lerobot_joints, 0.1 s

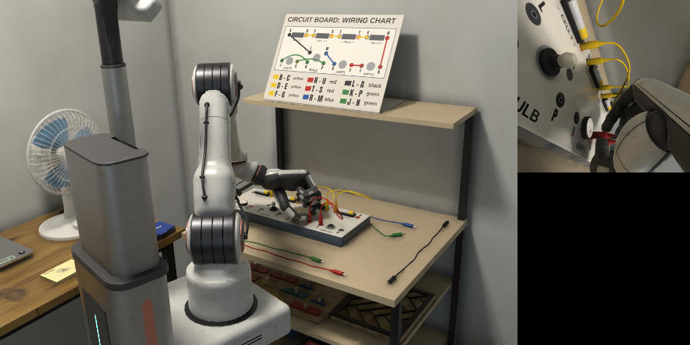R joints -50 25 116 -95 82 62, 526 191 803, 10 -71 -69, 99 -1 16, 3, tips 25 49 154, 25 85 157, 9 62 102, -14 57 93, -30 55 84. Torso joints 380. Camera -537 -967 1519, 56 75 -34, 79 -61 -5
{"j1.pos": -49.6, "j2.pos": 24.8, "j3.pos": 116.3, "j4.pos": -95.2, "j5.pos": 81.9, "j6.pos": 62.0, "grip.pos": 2, "thumb_x.pos": 24.6, "thumb_y.pos": 48.9, "thumb_z.pos": 154.5, "index_x.pos": 25.2, "index_y.pos": 84.8, "index_z.pos": 156.9, "middle_x.pos": 9.3, "middle_y.pos": 62.1, "middle_z.pos": 102.4, "ring_x.pos": -13.8, "ring_y.pos": 57.0, "ring_z.pos": 93.3, "little_x.pos": -30.3, "little_y.pos": 55.5, "little_z.pos": 84.2, "t1.pos": 379.8}

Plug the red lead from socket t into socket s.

{"j1.pos": -49.6, "j2.pos": 23.8, "j3.pos": 116.0, "j4.pos": -94.9, "j5.pos": 82.3, "j6.pos": 60.6, "grip.pos": 1, "thumb_x.pos": 24.2, "thumb_y.pos": 49.6, "thumb_z.pos": 154.0, "index_x.pos": 25.3, "index_y.pos": 83.5, "index_z.pos": 156.8, "middle_x.pos": 8.3, "middle_y.pos": 62.1, "middle_z.pos": 104.6, "ring_x.pos": -13.8, "ring_y.pos": 57.0, "ring_z.pos": 92.9, "little_x.pos": -30.1, "little_y.pos": 55.4, "little_z.pos": 83.9, "t1.pos": 379.8}
